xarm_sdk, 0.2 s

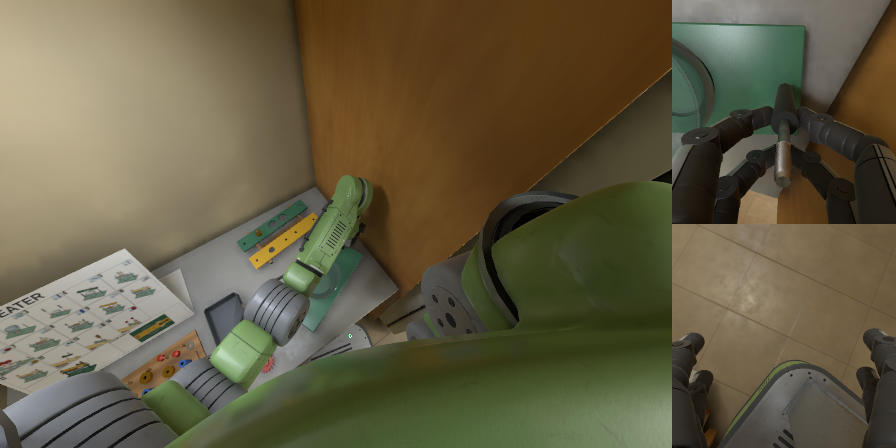R -171 -260 565, -40 -25 -88, -64 76 8, 126, tips 18 -74 147, 18 74 147, -18 74 147, -18 -74 147. L 394 -177 976, 0 1 -100, 59 -81 -1, 13, tips 19 15 146, 18 -14 146, -18 -5 146, -18 5 146. Base. Head -20 60. Camera 93 -24 1661, 47 -17 -87, -34 -94 0
right.set_servo_cartesian([-170.8, -260.4, 565.4, 174.8, -27.7, -137.3])
right.set_gripper_position(850)
right.move_thumb(18.4, -73.9, 146.7)
right.move_index(18.4, 73.7, 146.7)
right.move_middle(-18.4, 73.7, 146.7)
right.move_ring(-18.4, -73.7, 146.7)
left.set_servo_cartesian([393.7, -176.6, 975.6, -179.6, -0.2, 36.1])
left.set_gripper_position(89)
left.move_thumb(18.7, 14.8, 145.9)
left.move_index(18.4, -14.5, 146.3)
left.move_middle(-18.4, -5.3, 146.4)
left.move_ring(-18.4, 5.4, 146.4)
base.move(0.0, 0.0, 0.0)
head.move(-20.0, 60.1)

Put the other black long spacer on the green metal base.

right.set_servo_cartesian([-170.8, -260.4, 565.4, 174.8, -27.8, -137.3])
right.move_index(18.4, 73.6, 146.7)
right.move_middle(-18.4, 73.6, 146.7)
right.move_ring(-18.4, -73.6, 146.7)
left.set_servo_cartesian([393.7, -176.4, 958.1, -179.9, -0.2, 36.1])
left.set_gripper_position(0)
left.move_thumb(18.7, 6.8, 142.9)
left.move_index(18.4, -1.4, 141.3)
left.move_middle(-18.4, 7.7, 140.4)
left.move_ring(-18.4, -7.6, 140.4)
base.move(0.1, -0.1, 0.0)
